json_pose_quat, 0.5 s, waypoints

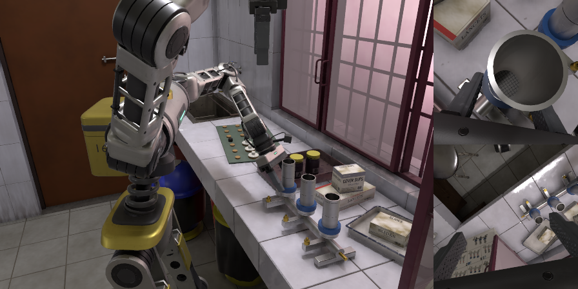R 303 -157 1396, 0 0 -100, 0 100 0, 110. L 407 178 914, 47 -32 -83, -56 -83 0, 58. Base. Camera 267 -850 1506, -7 91 -40, 100 6 -4
{"right": {"position": [0.303, -0.157, 1.396], "rotation": [0.000, 0.000, 1.000, 0.000], "gripper": 0.110}, "left": {"position": [0.407, 0.178, 0.914], "rotation": [0.086, 0.914, -0.279, 0.282], "gripper": 0.058}, "base": [0.000, 0.000, 0.000]}

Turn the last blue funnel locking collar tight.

{"left": {"position": [0.408, 0.175, 0.914], "rotation": [0.025, 0.952, -0.083, 0.293], "gripper": 0.073}}
